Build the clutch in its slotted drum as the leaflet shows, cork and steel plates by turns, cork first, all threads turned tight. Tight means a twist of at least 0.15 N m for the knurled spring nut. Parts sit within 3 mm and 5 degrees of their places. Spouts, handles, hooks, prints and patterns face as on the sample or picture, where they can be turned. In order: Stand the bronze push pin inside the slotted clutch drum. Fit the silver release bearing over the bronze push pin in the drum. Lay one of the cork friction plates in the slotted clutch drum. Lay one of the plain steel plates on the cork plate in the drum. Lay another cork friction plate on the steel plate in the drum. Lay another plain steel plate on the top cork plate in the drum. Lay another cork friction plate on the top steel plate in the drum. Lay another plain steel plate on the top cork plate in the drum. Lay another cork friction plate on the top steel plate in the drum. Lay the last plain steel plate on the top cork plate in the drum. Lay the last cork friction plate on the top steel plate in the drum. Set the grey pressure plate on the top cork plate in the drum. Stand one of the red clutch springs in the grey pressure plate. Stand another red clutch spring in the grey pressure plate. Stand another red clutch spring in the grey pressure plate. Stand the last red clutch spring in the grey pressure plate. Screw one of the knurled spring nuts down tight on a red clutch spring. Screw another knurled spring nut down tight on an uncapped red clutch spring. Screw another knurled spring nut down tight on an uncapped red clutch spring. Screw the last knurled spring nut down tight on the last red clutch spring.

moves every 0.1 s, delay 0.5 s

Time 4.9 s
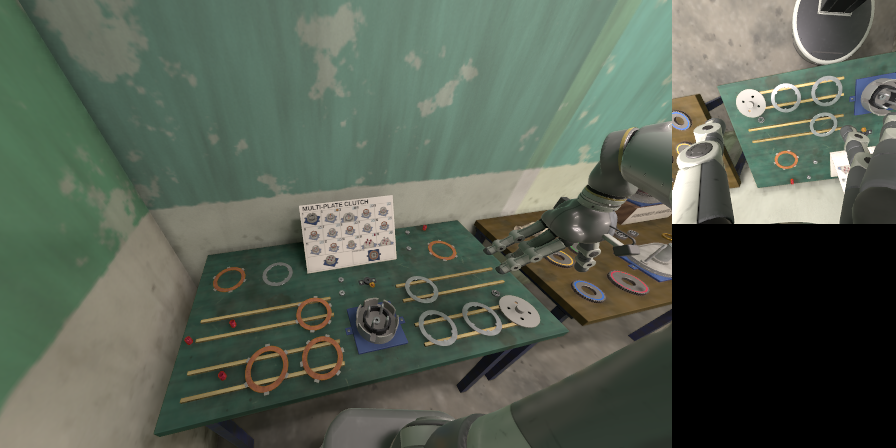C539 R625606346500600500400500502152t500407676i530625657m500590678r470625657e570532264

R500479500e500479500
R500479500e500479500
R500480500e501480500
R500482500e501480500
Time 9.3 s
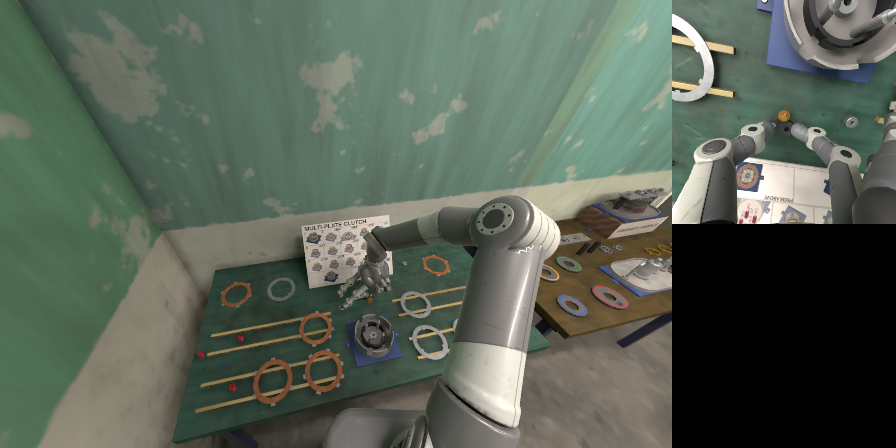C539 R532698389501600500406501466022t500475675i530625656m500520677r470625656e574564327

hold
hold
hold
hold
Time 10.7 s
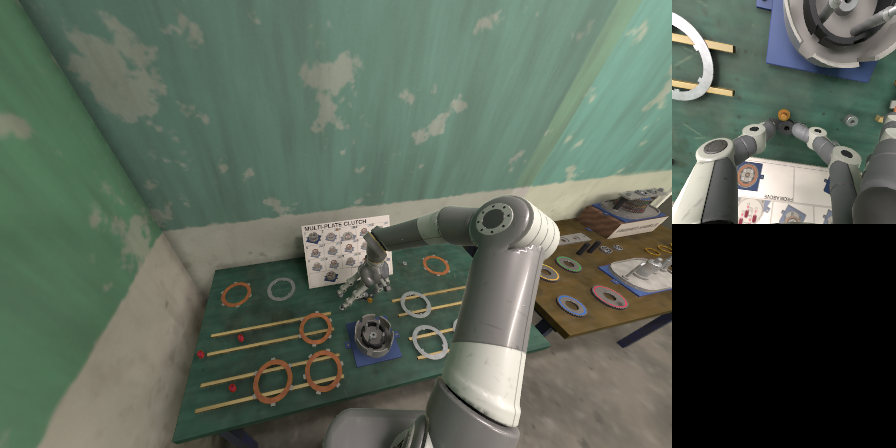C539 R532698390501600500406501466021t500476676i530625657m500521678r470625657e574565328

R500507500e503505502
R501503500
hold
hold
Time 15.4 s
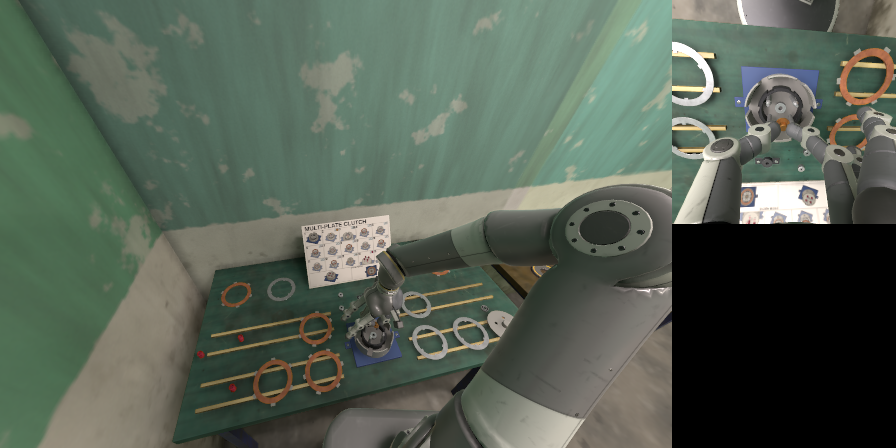C539 R531682350493600498403493479006t500483676i530602672m500513678r470602672e575541296

R500510500i500495503m500487495r500495503
R500508500t500505498i500496502m500492497r500496502
R500507500t500504498i500499500m500495498r500499500
R500505500i500503498r500503498
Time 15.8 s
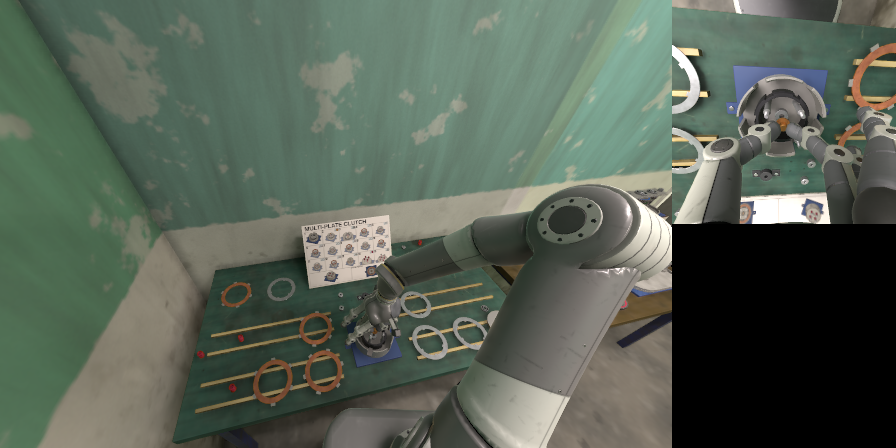C539 R531694350492600498403492479006t500483676i530601673m500513678r470601673e576546304

R500503500i500505498r500505498
Rt500504499i500505498m500494498r500505498
hold
hold
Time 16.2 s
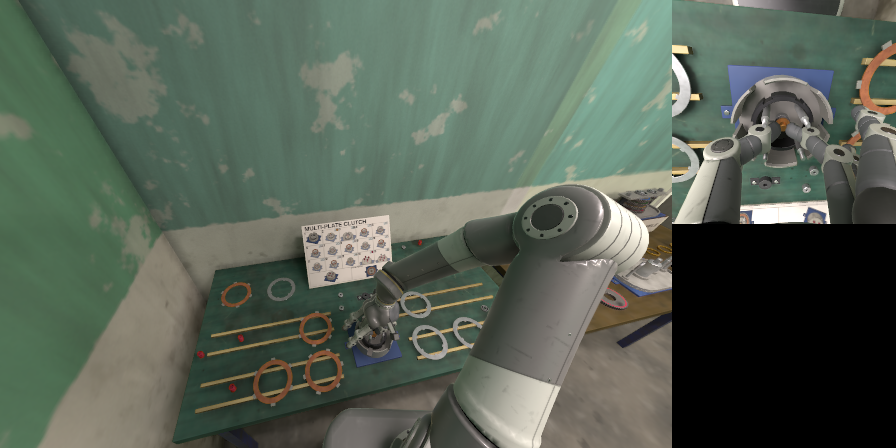C539 R530698350492600499403492479005t500484676i530596676m500512678r470596676e575549309

Rt500503499m500495498
Rt500501499m500498499
Rt500499500m500501500
Rt500498500m500502500
Rt500496500m500503500
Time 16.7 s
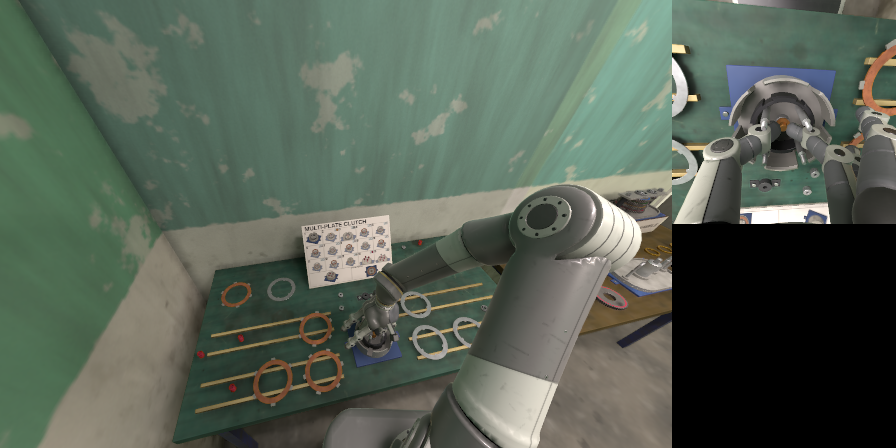C539 R531700350492600499403492479006t500484675i530601673m500513678r470601673e575549310

Rt500495500m500504500
Rt500495500i500511493m500505500r500511493
Rt500498500i500516490r500516490
Rt500499500i500518488r500518488
Ri500513491r500513491
R500498500i500509493r500508493
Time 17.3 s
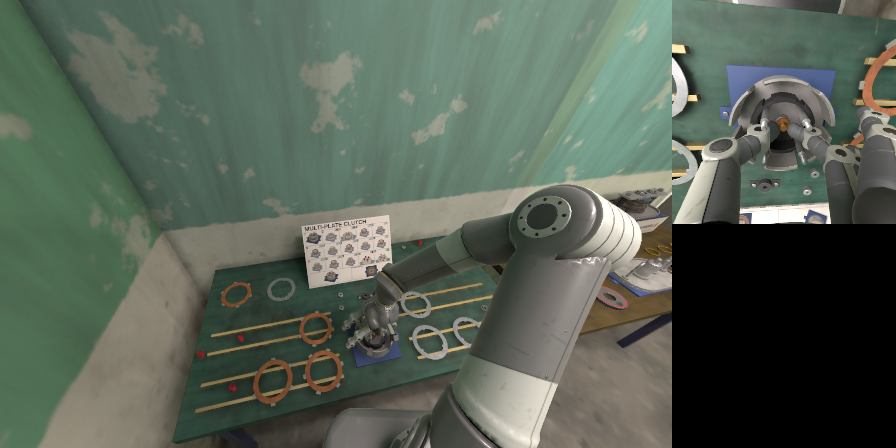C539 R531700350492600499403492479010t500482676i530601673m500515678r470601673e575549310

R500491500r500505496
R500483500501500499500r500503497
R500474499501500497500i500501499e495485479
R499468499500500495500i500501499
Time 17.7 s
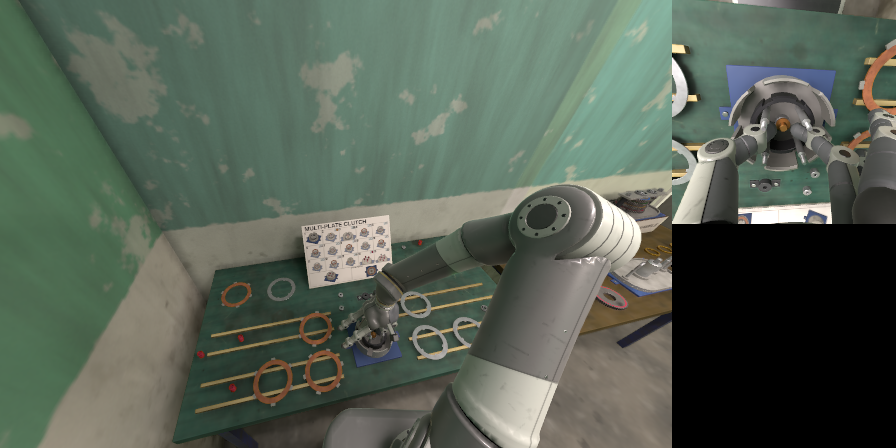C539 R531700350492600499403492479019t500478676i530617663m500520678r470617663e575550310

R500474500500500495500r500503497
R500483501500500496500i500502498
R500492500
R500498500
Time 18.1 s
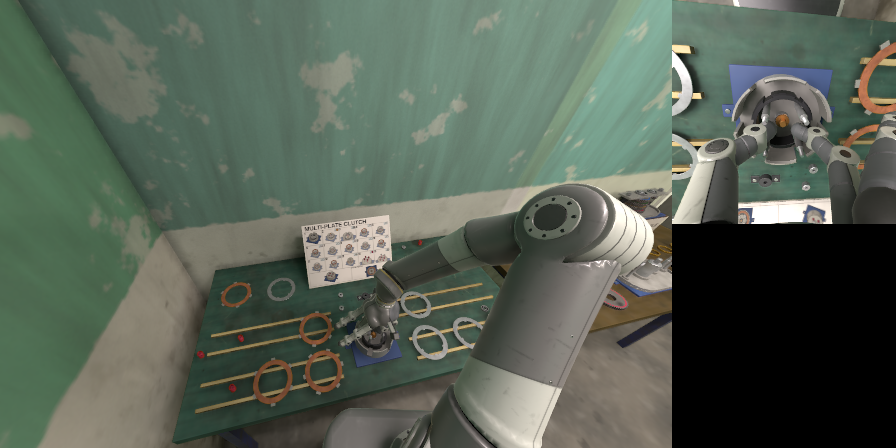C539 R530696350493600500403493479019t500478676i530624658m500520678r470625657e574547307

hold
Rr500504496
Rt500499500m500501500
Rt500490504m500510503
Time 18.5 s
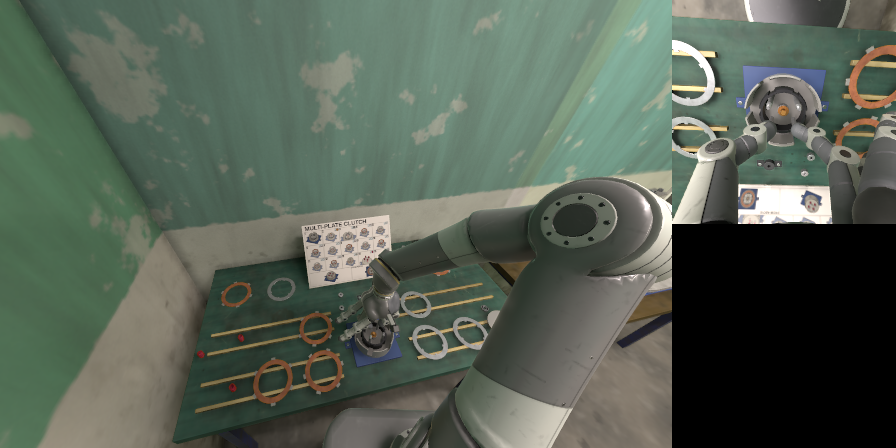C539 R531685350499600500402499479019t500478676i530623658m500520678r470621660e570540299

Rt500467508m500533506
Rt500444504m500555503
Rt500443498m500556497
Rt500455493m500541494
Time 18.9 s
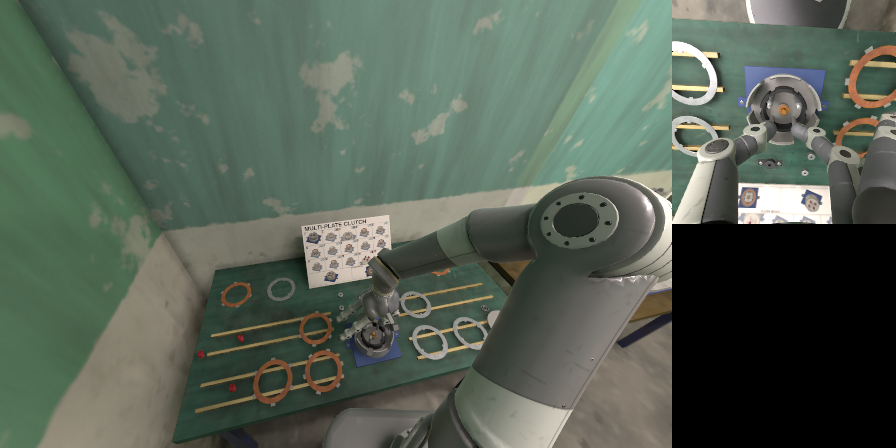C539 R530684350500600500402500479019t500478676i530623659m500520678r470622659e570540298

Rt500474493
Rt500487495
Rm500503499
R501500501t500502499i500502498m500497499r500503497
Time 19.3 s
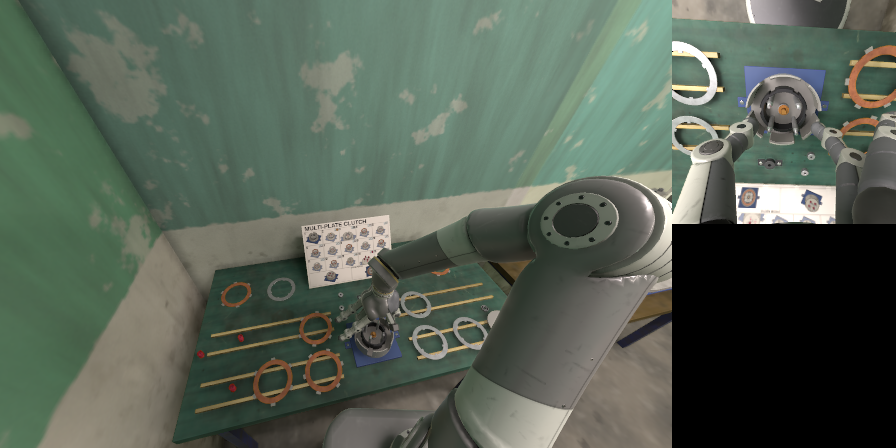C539 R530684350500600500402500479095t500442683i530623659m500560684r470622660e570540298

R507500503500504500500t500511500m500489500
R514500507500510500500t500512500
R522499511500516500500t500511499m500489499
R529499514500520500500t500508499m500490499
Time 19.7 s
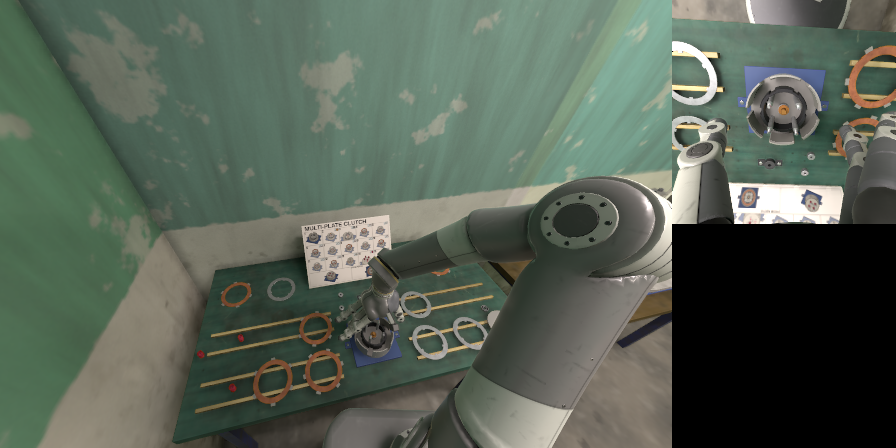C539 R530684350500600500402500479152t500409677i530623659m500589679r470622660e570540299

R533500516500522500500t500507499m500490499
R534500517500523500500t500506500m500488500
R534500517500524500500t500506500m500488500
R534500516500524499500t500507500m500487500
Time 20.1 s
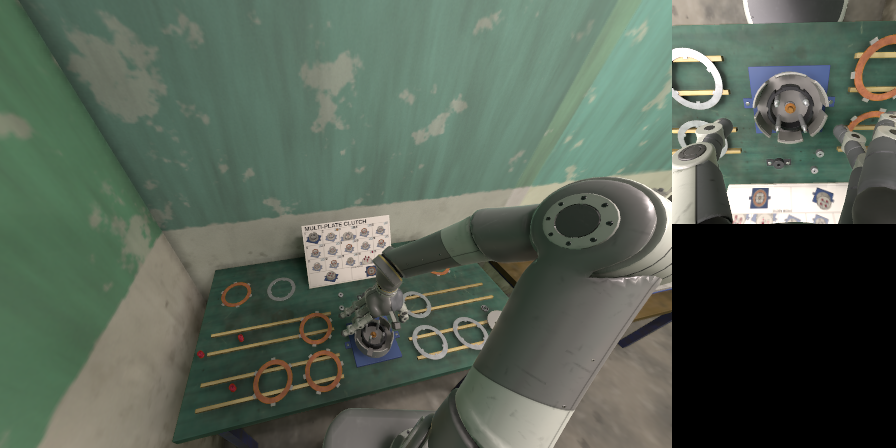C539 R535684352500600500401500489137t500419676i530622659m500579679r470621660e570540298

R534501516500524499500t500508500m500488500
R534501515500524500500t500509500m500488500
R535503513500523500500t500509500m500488496e512507502
R536505510500523499500t500509500m500488492e512508502
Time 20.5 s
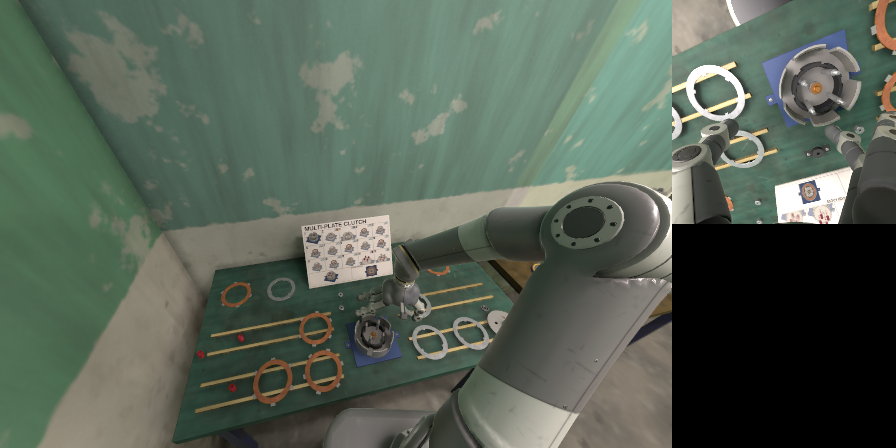C539 R549684359499600500403499523116t500427676i530622659m500566678r470621660e574542298

R536507508500524499500t500509500m500487485e510507503
R536507506500524499500t500510500m500488486
R537508506501523500500t500510500m500489490
R537508506501523500500t500510497m500497496
